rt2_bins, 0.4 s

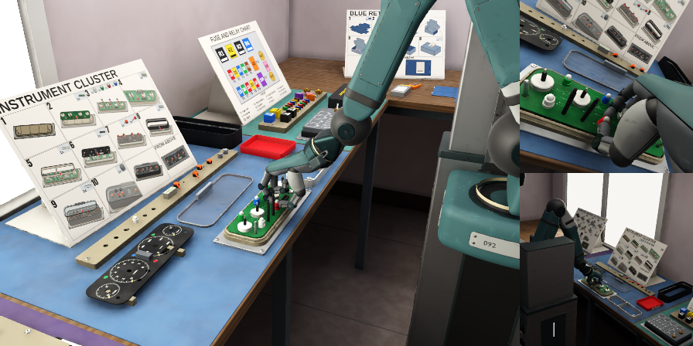R 88 -423 24, 18 -11 -98, -23 -97 6, 1, tips 18 35 105, 18 58 109, 7 44 63. Base. Camera 882 -98 514, -82 -38 -43, -41 91 -1

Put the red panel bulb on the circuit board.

0 128 128 128 128 128 128 233 128 125 128 128 131 128 128 128 128 128 128 128
